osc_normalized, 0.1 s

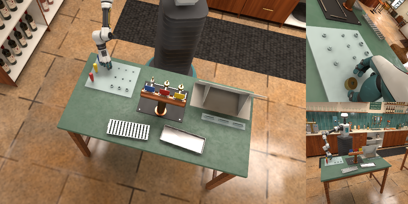R 309 -574 37, 0 0 -100, 97 25 0, 42, tips 15 18 124, 24 75 125, 6 75 125, -10 40 66, -22 39 59. Base. Camera 1389 -459 1552, -44 10 -89, 11 99 6

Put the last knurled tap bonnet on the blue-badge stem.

[0.000, 0.002, -0.016, 0.000, 0.000, 0.000, 0.13, 0.000, 0.000, 0.000, 0.000, 0.000, 0.000, 0.000, 0.000, 0.000, 0.000, 0.000, 0.000, 0.000, 0.000, 0.000, 0.000, 0.000, 0.000]
